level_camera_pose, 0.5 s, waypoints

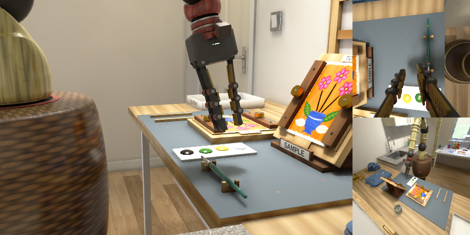R 105 148 678, 22 96 -14, -94 17 -29, 28. Base. Camera 270, 0 21 98, 100 1 0
R526537419522596486406517471028 B500500500

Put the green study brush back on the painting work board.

R533522447545586476413537468070
